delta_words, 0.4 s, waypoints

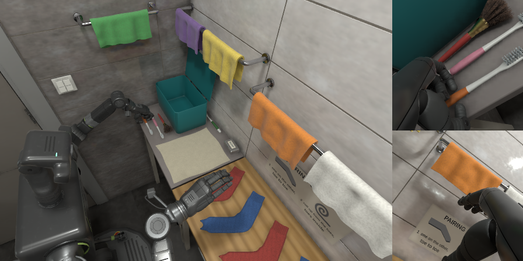R 63 662 372, 67 57 48, 47 -82 32, 96, tips 15 -12 123, 21 106 124, 4 106 125, -13 107 122, -28 104 102. L -297 919 933, 0 100 0, -89 0 -45, 12, tips 17 -28 106, 18 -66 107, 6 -43 74, -10 -40 66, -22 -39 60. Base. Camera 1755, 0 73 69, 100 0 0

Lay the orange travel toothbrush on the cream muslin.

R right 0 L down 1 tipaway 0 close 2t500497500i500502501m500500500r500500500l500500500 B500500500
